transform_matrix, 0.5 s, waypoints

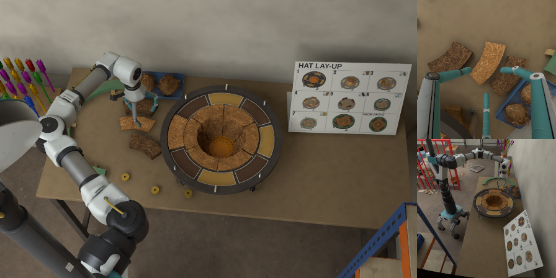R 375 -670 64, -1 0 -100, 43 -90 -1, 79, tips 0 -46 199, 39 23 199, -40 23 199. Base. Camera -406 54 1748, 26 -40 -88, -86 -51 -2
matrix: 0.904 0.427 -0.010 0.375 0.427 -0.904 0.001 -0.670 -0.009 -0.006 -1.000 0.064; gripper: 0.079; thumb: 0.000 -0.046 0.199; index: 0.039 0.023 0.199; middle: -0.040 0.023 0.199
base: 0.000 0.000 0.000

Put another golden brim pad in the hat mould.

matrix: 0.943 0.332 0.001 0.382 0.332 -0.943 0.000 -0.671 0.001 0.001 -1.000 0.051; gripper: 0.080; index: 0.040 0.023 0.199
base: 0.000 0.001 0.000
